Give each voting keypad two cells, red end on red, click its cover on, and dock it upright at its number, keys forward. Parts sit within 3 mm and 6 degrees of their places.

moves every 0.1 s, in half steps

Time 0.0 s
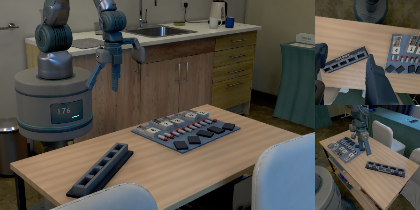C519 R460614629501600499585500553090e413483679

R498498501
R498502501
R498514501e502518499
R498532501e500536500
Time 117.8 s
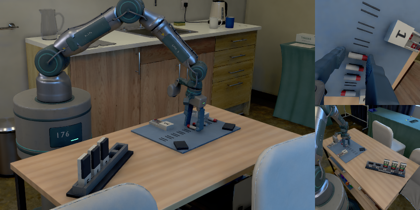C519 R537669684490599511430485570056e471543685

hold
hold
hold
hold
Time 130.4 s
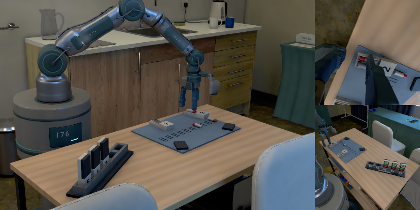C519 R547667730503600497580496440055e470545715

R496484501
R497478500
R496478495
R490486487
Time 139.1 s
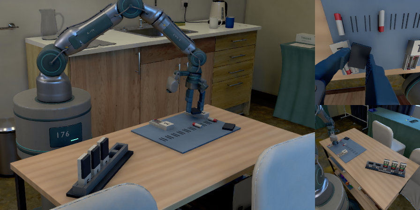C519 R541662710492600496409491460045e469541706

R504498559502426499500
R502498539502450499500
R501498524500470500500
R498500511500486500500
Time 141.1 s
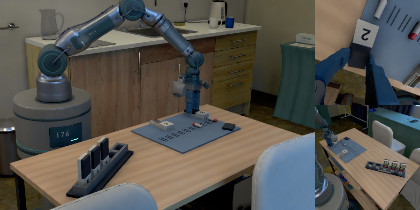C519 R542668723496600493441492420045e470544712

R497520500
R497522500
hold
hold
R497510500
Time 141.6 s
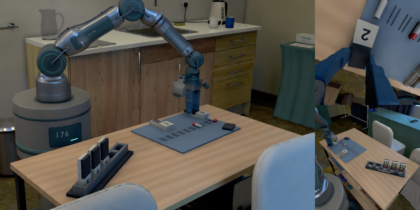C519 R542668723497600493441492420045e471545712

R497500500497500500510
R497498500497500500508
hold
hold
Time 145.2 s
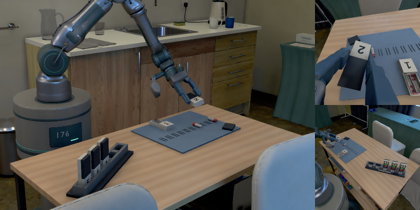C519 R539647699551566446414536463046e454527718

R441482411525580466500
R440492413521582464500
R437496412518582464500
R437498412515582464500
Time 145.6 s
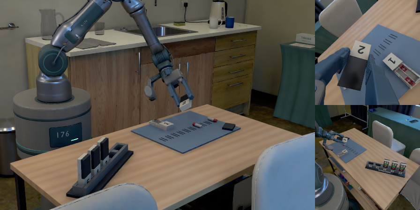C519 R527646681532566431422559520046e453525713

R438498414511582462500
R438498414507584460500
R437496415503586458500
R437496415500586457500
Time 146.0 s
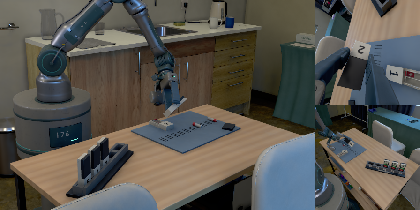C519 R516646665510564424460573556046e456526706

R438498417498586457500
R438498417493588458500
R437496419488588457500
R436496421485590456500
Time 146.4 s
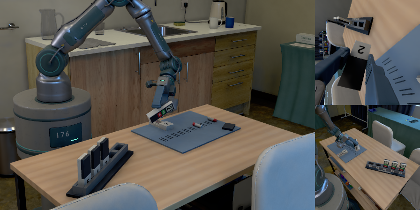C519 R502646646477563426531577555046e459528696

R437496422482590459500
R439496421478592461500
R440498423474592462500
R440496423472592463500
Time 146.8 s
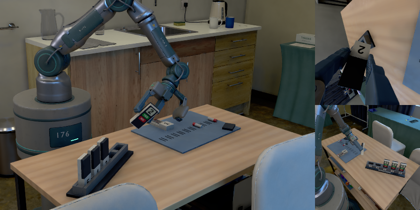C519 R490646629449563441574566506046e462532682

R438496424469594466500
R439496425467594470500
R442498426464594472500
R443500427464594475500
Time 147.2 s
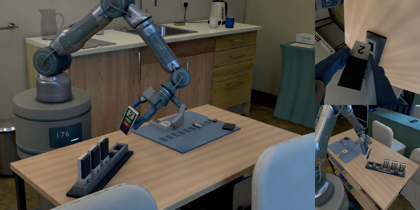C519 R478646613431566469568543441046e460536664

R442498426463596478500
R445498426461596482500
R445500426462594489500
R447504430465592494500
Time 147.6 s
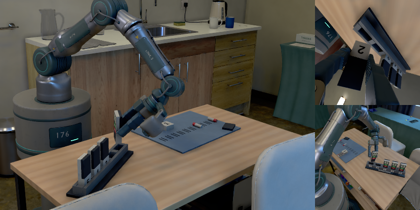C519 R466646598429570501514516402046e454541646

R453510438472582499500
R462514449477566502500
R475512466485546504500
R484506479491528502500
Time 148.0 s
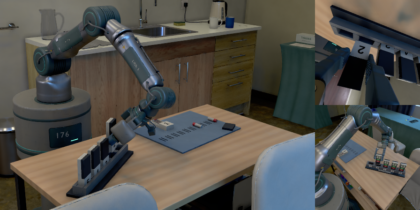C519 R460649588433571522470502405046e449549632

R493506490496512501500
R496506498
hold
hold
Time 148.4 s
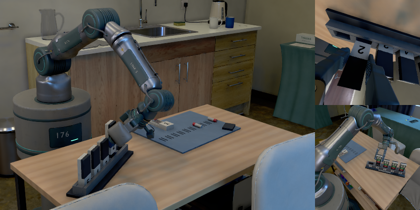C519 R459650587434571523467501405046e448551630

hold
R498502501
R498506501502500499500
R498508501
R497504500
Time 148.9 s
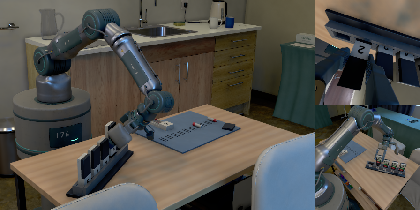C519 R459652587434571524467501405046e448551629

R498502501
hold
R498498501
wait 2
R498498501
R500500500
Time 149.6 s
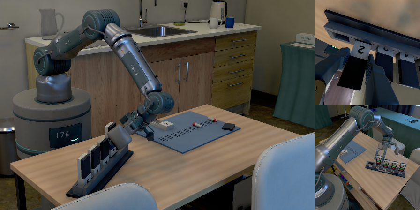C519 R459653587434571524467501405046e449552629

R500502500
R498504501
R497506502
R498508501
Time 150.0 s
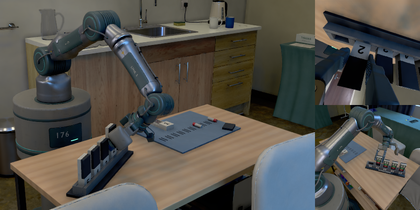C519 R459654587434571524467501405046e449553629

R498510501
R498510501
R498508501
R498508501
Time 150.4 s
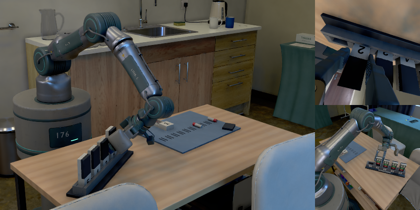C519 R459657587434571524467501405046e449554628

R498508501
R498510501
R498510501
R498510501
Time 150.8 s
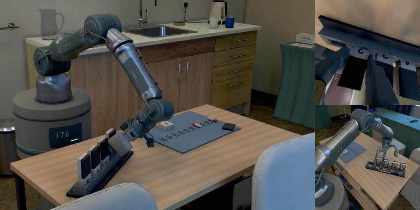C519 R460659587434571524467501405046e450556628

R498506501500500500506
hold
hold
hold
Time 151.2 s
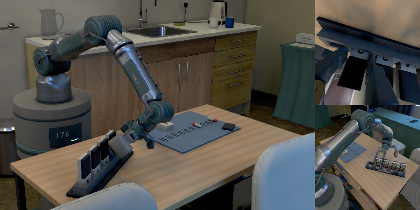C519 R460660587434571524467501405050e450557628

hold
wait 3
R500494500
R505488496
R517474492
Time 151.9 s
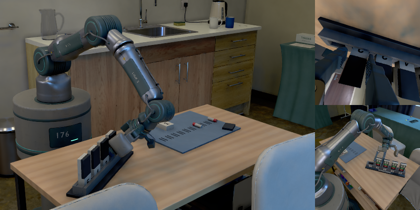C519 R460659587434571524467501405052e450556628

R526464491
R524470492
R519486496500498500500
R523498508499494496500
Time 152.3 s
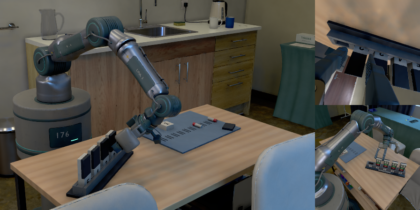C519 R466654585434571523468501405052e452558628

R535500524498488491504
R551498552499478486500
R567498577500470483500
R577498590501466482500
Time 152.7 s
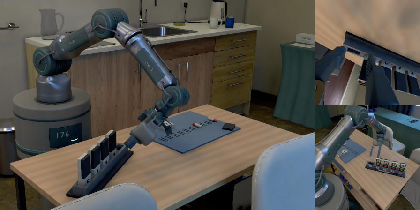C519 R478655597438578512485503401056e456551637

R578500591501468482500
R577502590502468479500
R575500591503468478500
R575498591503468478500
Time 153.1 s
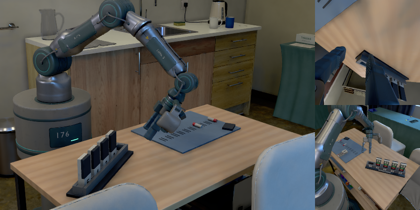C519 R493655613447585500507505400056e460544652

R577500590502468476500
R579500589502470476500
R578498591502470476500
R578500591504470475500
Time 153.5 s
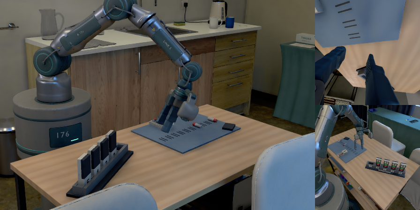C519 R512656634464593489533502406056e463538666

R579498593502470473500
R578498591502472473500
R581498592502472473500
R580500590505472474500
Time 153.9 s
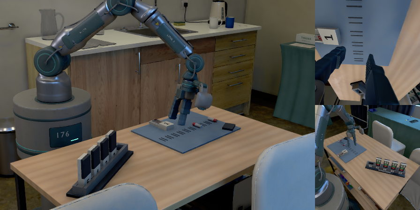C519 R529656654484598485552495415056e464535678

R579500593505472474500
R579504593505474474500
R578510591504476475500
R569522579504480479500
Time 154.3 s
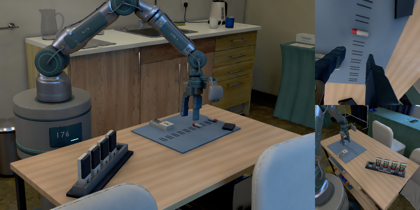C519 R545658673504599486565487425056e466536687

R556528565504484485500
R536526545504488489500
R523516528504492492500
R508508511
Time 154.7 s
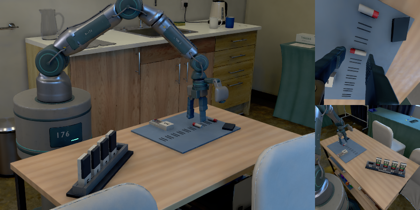C519 R553662681511599489570485430056e469540691

R501506504500500497500
R497502500
hold
hold
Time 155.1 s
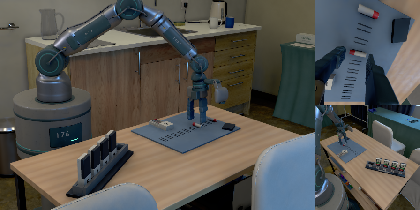C519 R553664681512599489570484430056e470541692

hold
R498506501
R498516501
R497522500
R497522500
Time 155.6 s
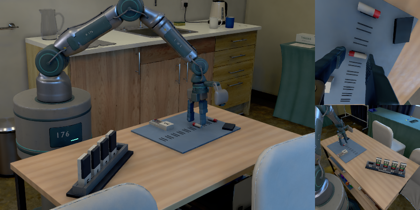C519 R553667681512599489570484430056e471543691

R497514500
hold
hold
R497498500500500500489
